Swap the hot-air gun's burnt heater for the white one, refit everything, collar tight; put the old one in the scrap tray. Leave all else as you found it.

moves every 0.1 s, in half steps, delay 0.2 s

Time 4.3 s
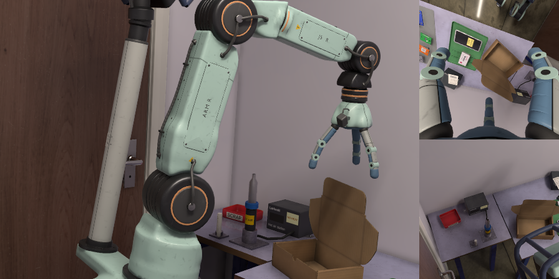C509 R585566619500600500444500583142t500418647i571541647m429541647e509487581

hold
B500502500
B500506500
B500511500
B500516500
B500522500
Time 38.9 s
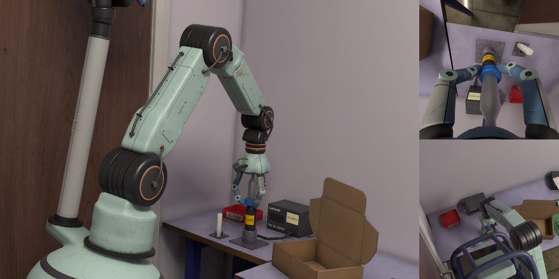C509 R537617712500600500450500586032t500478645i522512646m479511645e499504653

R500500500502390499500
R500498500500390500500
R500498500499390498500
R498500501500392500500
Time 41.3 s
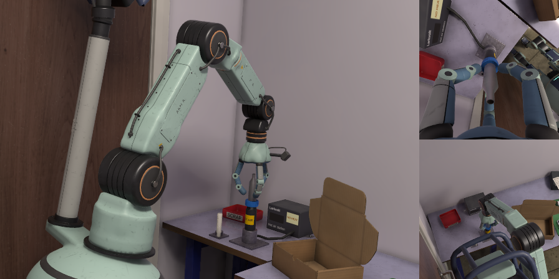C509 R537609713500600500432500426034t500476646i523513646m478513647e497501650

Rt500505500i496498500m505497500
Rt500505500i496498500m505497500
Rt500503500i499500500m501499500
Rt500504498i495497497m506497497
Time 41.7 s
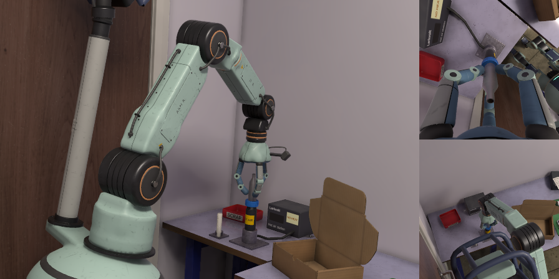C509 R537609713500600500432500426022t500482647i518511647m484509647e497501650

Rt500507496i489494494m511494493
Rt500510494i485491492m515491491
R500496500t500510495i486492493m514492492
R500476500
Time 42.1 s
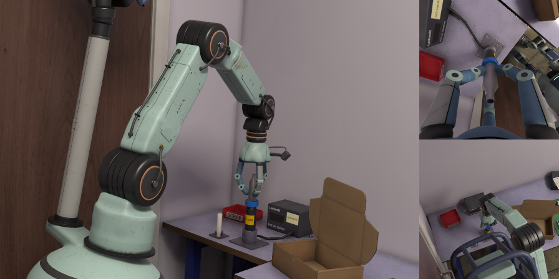C509 R537609713500600500432500426019t500484646i517510646m486508647e497501650

R500452500m514493493
R500432500
R500412500
R499400498
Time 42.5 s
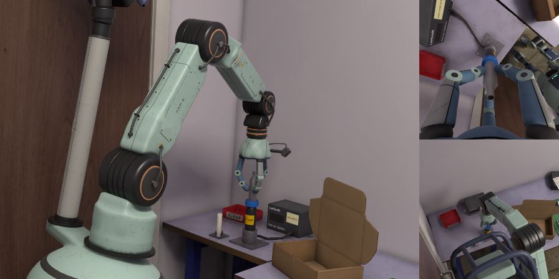C509 R537605713500600500432500426019t500484646i517509647m486507647e496500649

R496420501500502500500t500508496m515496492
R483476517498506501500
R468514534498512501500
R455540552500520500500
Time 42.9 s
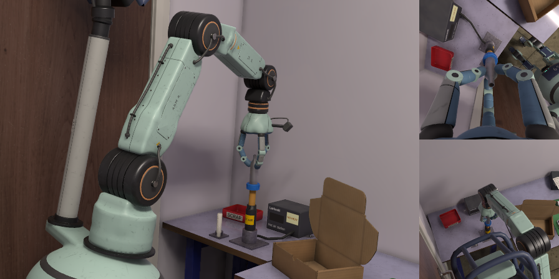C509 R537586713501600501432501427018t500485645i518509647m486506646e492496644

R444560561500526500500
R439576565501532502500t500506497i485493494m517496491
R442582565501534502500
R445584563503536503500t500506497i484490493m516491491
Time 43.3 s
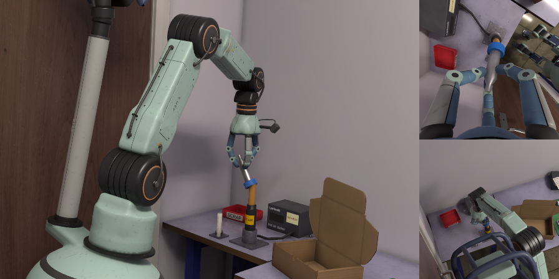C509 R528592722501600499422500437021t500486645i520511646m482508648e491499650

R447578558503536500500t500508497i484494493m512490493
R444578555503536500500
R444578555503534500500
R449580554501532502500
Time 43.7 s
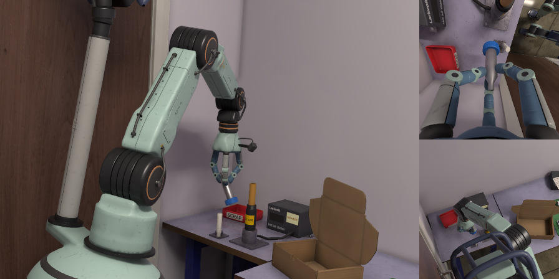C509 R516609736501600499408500460019t500486645i519509647m485507646e491507663

R455578549501528502500
R468566534502518499500t500509495i487493493m513492493
R481548518502510499500
R493526508
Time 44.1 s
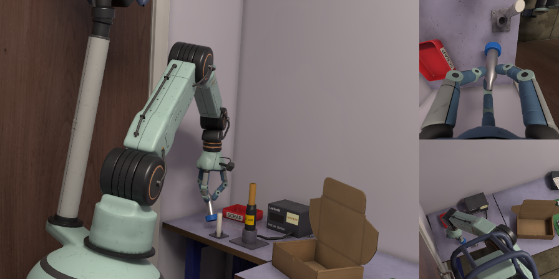C509 R505627747500600499401500483019t500486645i518510647m484506647e489517676

hold
hold
R503500495505500503500
R505500491512500506500i488492494m513492493
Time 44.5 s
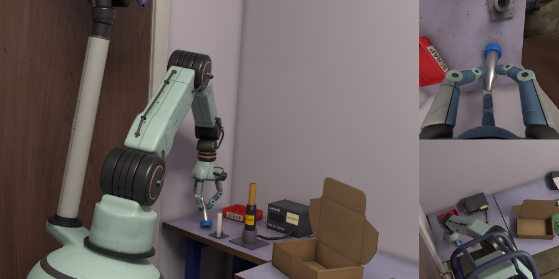C509 R502633750501600500401501487019t500486645i518510646m483506647e488521680

R507500487516500507500
R506500485518500509500
R506502485519500510500
R507504487519500510500
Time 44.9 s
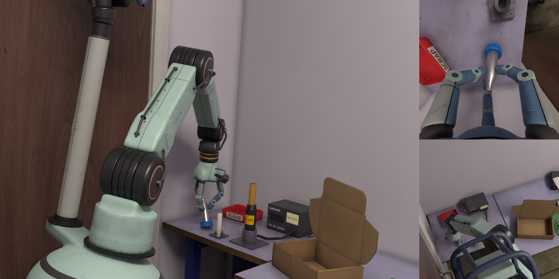C509 R503633748497600507401498488019t500486645i518510646m483505647e490518676

R507504487519498510500i488491494m512492494
R506506485518498509500
R506508485519500508500
R506508485519500510500
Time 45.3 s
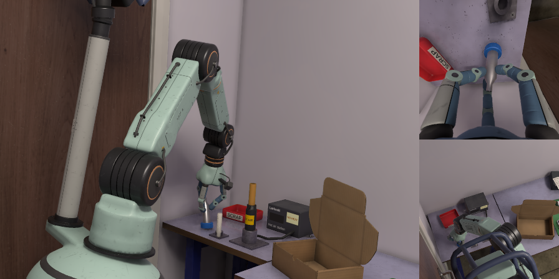C509 R504633746489597521401492487019t500486645i518510646m482505647e493514670

R506508488515500509500
R504508492512500506500i489491495
R502508496
hold
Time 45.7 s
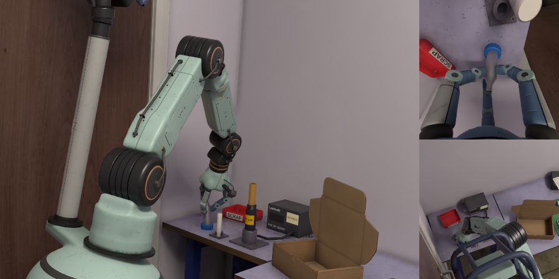C509 R506633743484593534402488485019t500486645i517510646m482505647e495511666

hold
R498506501t500507497i492493496m509495496
R500504500t500502499i497497499m503498499
Rt500499500i501501500m499500500
R499502498t500497500i503502500m498501500
